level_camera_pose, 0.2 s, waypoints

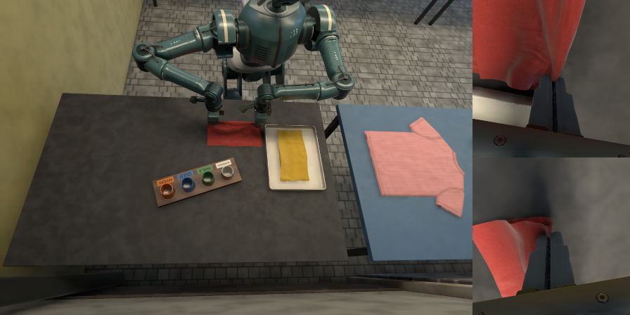R -27 950 605, -1 100 1, -2 -1 100, 2. L 175 950 611, 0 100 1, -3 -1 100, 1. Base. Camera 1796, 7 91 41, 100 -8 0
R493737401499600501498499600002 L544737403500600501497499600001 B500500500

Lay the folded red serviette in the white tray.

R493728397499600501497499600004 L544728399500600500496500600000
